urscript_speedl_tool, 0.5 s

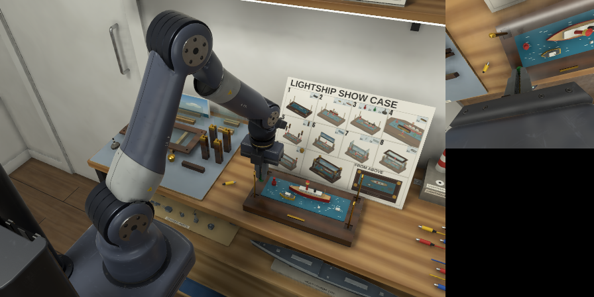R 64 780 771, -1 100 1, 89 1 -45, 7. Base. Camera 877, -4 66 75, 100 6 0

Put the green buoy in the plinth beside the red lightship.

speedl(in_tool([-0.001, 0.253, -0.003, 0.00, 0.00, 0.00]), a=5)
rq_move(255)
set_base([0.000, 0.000, 0.000])
